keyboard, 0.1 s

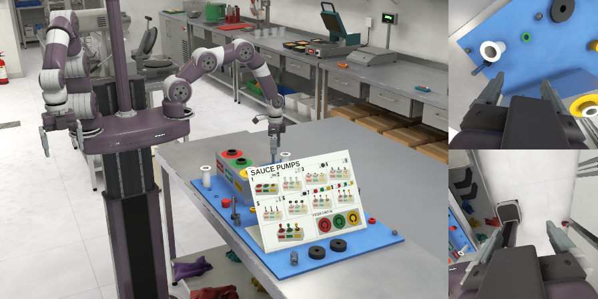R -532 578 1495, 0 100 0, -90 0 -44, 94. L 193 857 2126, 0 100 0, -25 0 -97, 78. Base. Camera 1023, -2 37 93, 100 4 0

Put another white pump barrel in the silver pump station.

L> d11 f5 w17 q2
